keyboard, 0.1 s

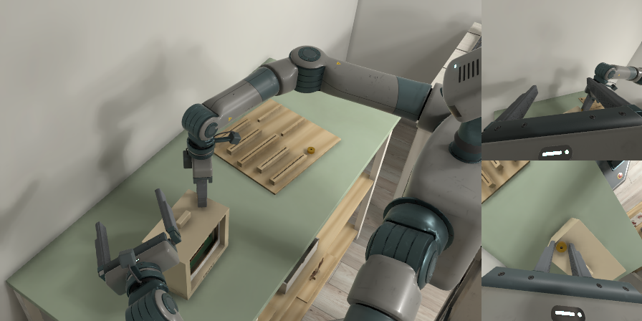R -66 1040 931, -1 100 0, 11 0 -99, 36. L -192 815 680, -29 11 95, 86 -41 32, 128. Base. Camera 1223, 3 70 72, 100 -4 0

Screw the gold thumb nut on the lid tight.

-
